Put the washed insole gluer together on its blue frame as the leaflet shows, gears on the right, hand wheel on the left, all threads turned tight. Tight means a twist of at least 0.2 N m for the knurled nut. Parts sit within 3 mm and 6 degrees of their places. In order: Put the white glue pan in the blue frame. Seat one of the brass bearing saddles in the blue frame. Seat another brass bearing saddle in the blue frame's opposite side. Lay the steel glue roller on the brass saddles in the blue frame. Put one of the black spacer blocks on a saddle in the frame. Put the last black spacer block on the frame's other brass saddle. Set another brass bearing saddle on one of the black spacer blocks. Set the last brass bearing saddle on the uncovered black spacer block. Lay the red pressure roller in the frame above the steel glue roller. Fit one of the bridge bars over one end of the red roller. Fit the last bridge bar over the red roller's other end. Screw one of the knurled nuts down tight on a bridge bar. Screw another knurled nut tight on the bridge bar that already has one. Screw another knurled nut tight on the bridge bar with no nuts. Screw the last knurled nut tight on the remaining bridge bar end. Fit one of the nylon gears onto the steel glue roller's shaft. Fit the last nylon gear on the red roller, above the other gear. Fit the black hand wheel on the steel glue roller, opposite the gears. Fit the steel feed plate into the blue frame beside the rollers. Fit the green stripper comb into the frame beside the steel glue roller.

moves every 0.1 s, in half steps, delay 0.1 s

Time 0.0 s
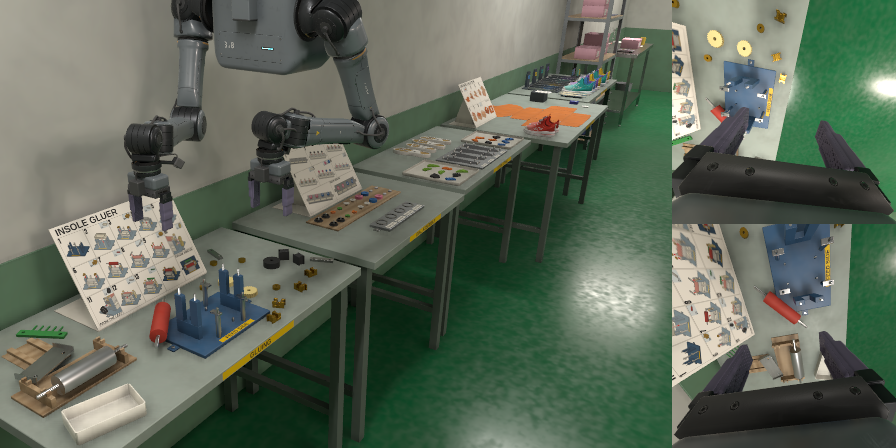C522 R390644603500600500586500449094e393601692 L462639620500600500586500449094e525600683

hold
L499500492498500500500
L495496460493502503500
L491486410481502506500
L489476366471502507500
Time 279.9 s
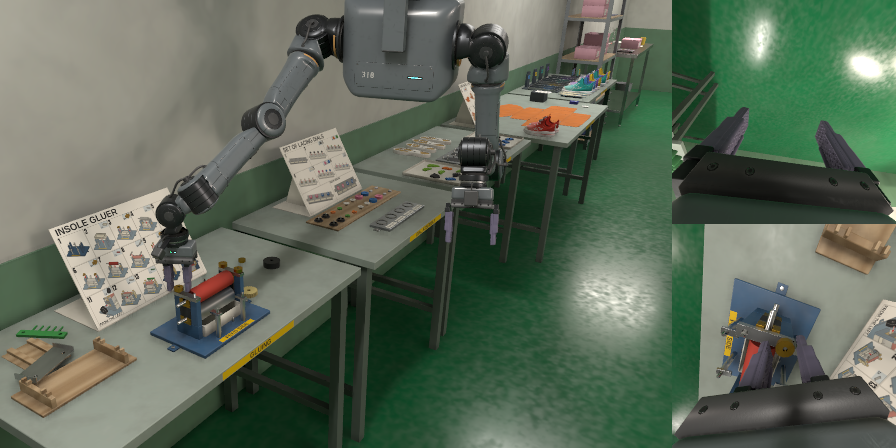C522 R404689601501600500400501502036e454590655 L586645589499594465595490471094e614624689

R498498498500492500500
R500498500500456500500
R500498500500418500500
R500500500500402500500
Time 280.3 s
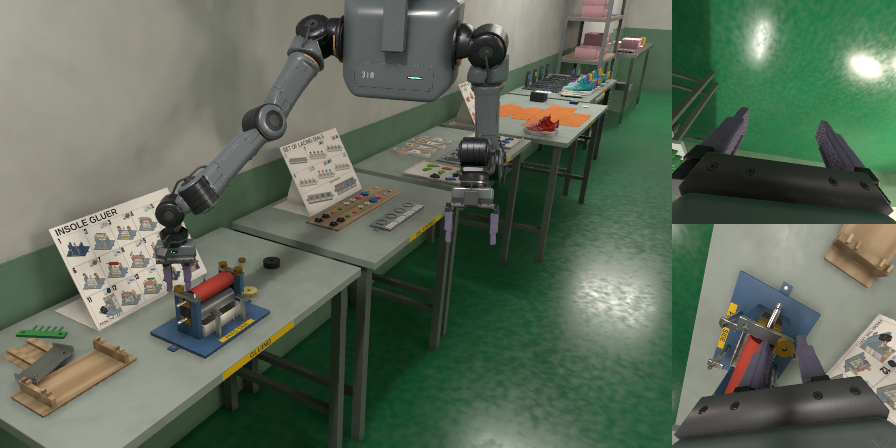C522 R404689601501600500405501469036e455592656 L586645589499594465595490471094e614624689

R500500498500398500500e513534526
R500500500500398500500
R500502502500398500500
R500500500498400498500
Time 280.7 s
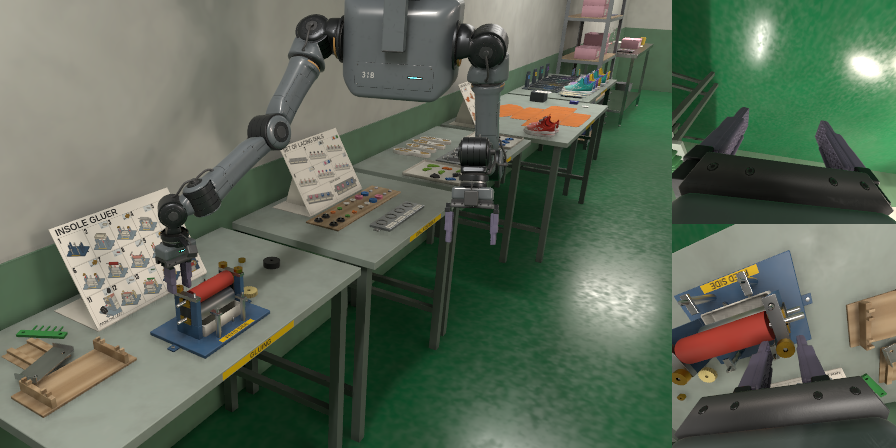C522 R404689601500600501446501416036e456598661 L586645589499594465595490471094e614624689

R500500500498400498500
R500500500500398500500
R500500500500400500500
R498500498498400498500
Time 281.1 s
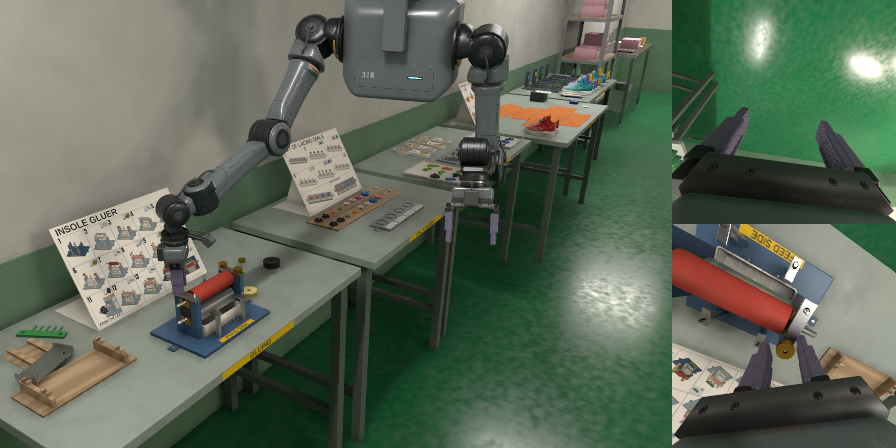C522 R404689601500600501531501405036e455604668 L586645589499594465595491471094e614624689

R500502500500400498500
R500500500500400500500
R500500500498400500500
R500500500500400498500
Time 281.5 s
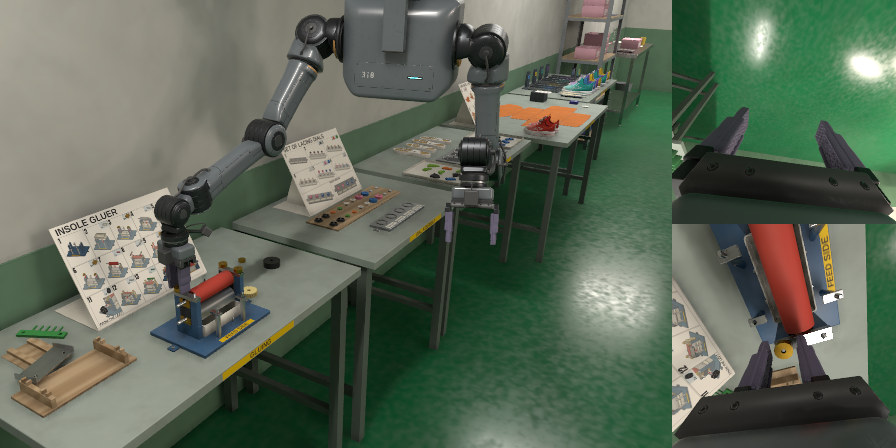C522 R404689601500600500584500446036e452604671 L586645589499594465595491471094e614624689

R500500500500406498500
R498498498498442500500
R500500502500482500500
hold
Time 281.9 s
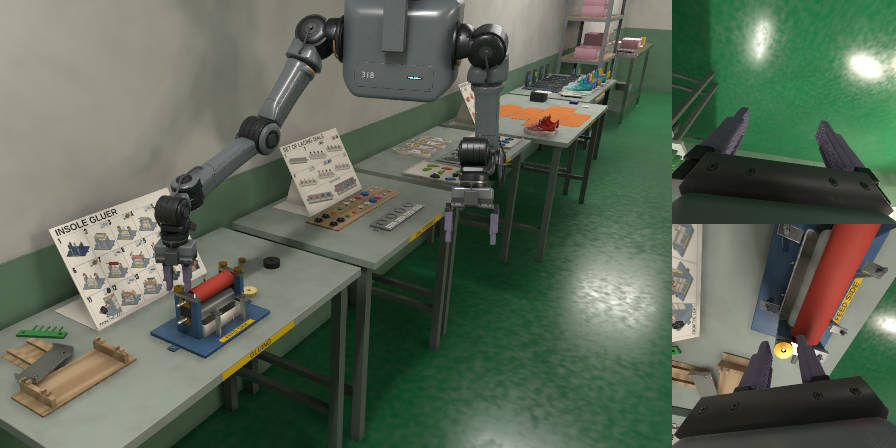C522 R404689601500600500600500499036e448603673 L586645589499594465595491471094e614624689

R500500498500502498474
hold
R500500500500500500500
hold
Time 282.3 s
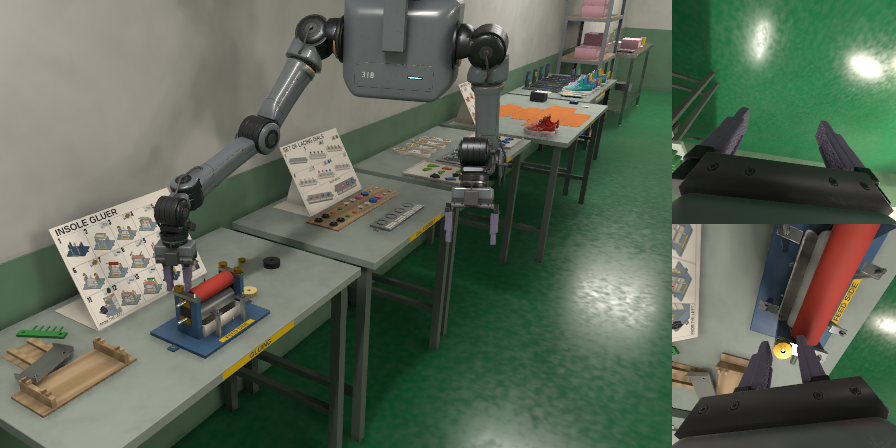C522 R404689601501600500600499499036e448603672 L586645589499594465595490471094e614624689

hold
hold
hold
hold
R502500500500546500500
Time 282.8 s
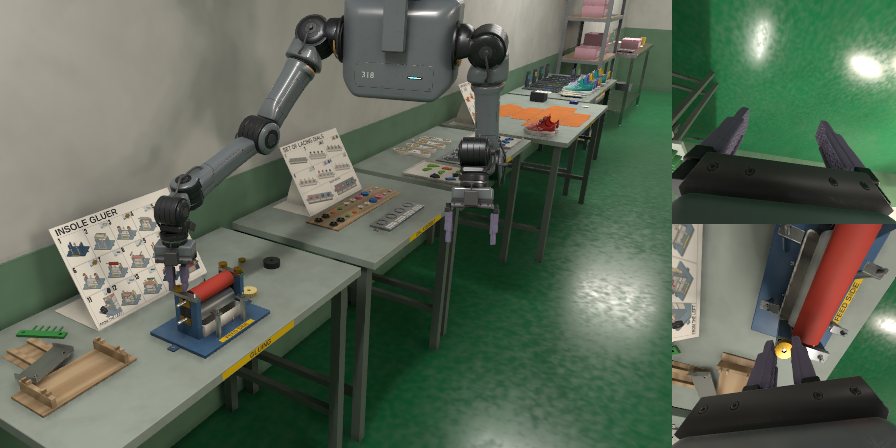C522 R403689601500600500600500499023e448603672 L586645589499594465595491471094e614624689

R502500500500592500500
R502498500500606500500
R502498500500608500500
R502498500500608500500
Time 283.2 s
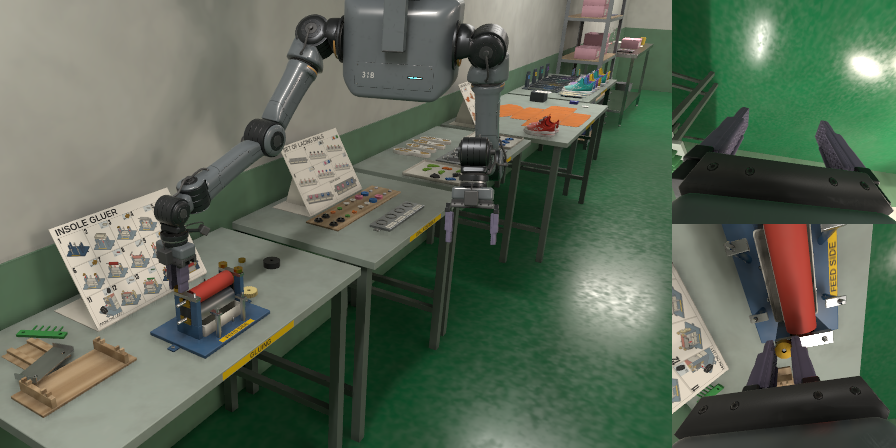C522 R403689601500600500572500431023e453605671 L586645589499594465595490471094e614624689

R500498500500608500500
R500498500500610500500
R500498502500610500500
R500498502500610500500
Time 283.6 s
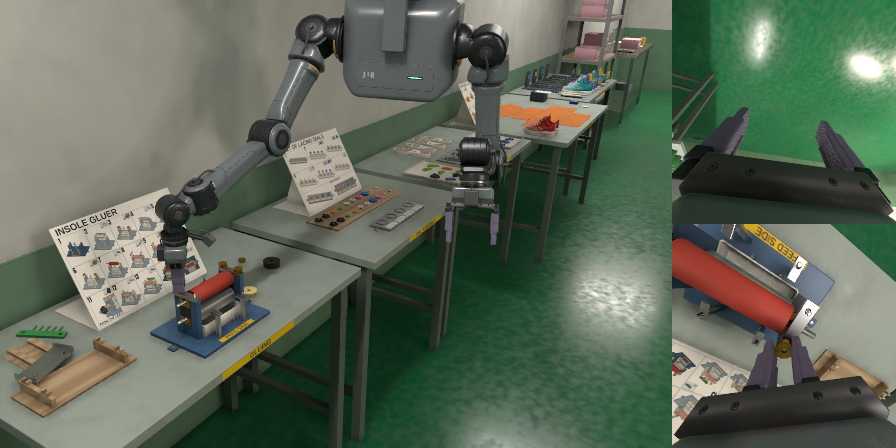C522 R404689601500600500499500400023e456603666 L586645589499594465595490471094e614624689

R500498502500604500500
R498500502500564500500
R499500504502522500500
hold
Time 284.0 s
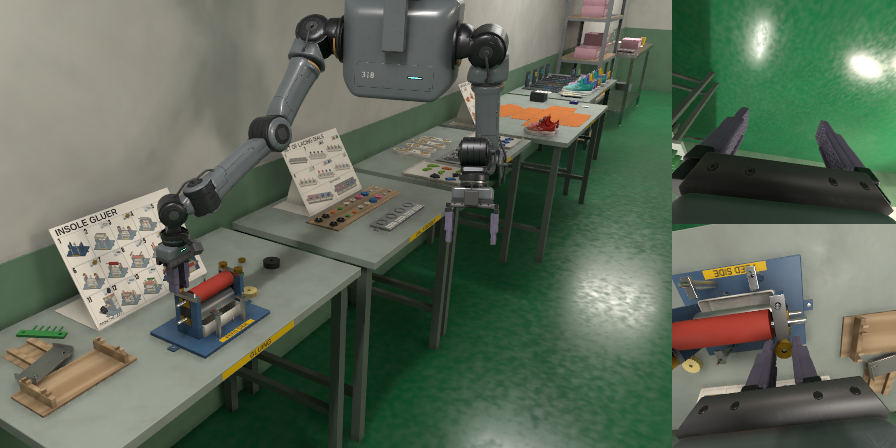C522 R404689601500600500452500412024e457599662 L586645589499594465595490471094e614624689

hold
R500500502500500500500
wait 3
R500500502500500500512
hold
hold
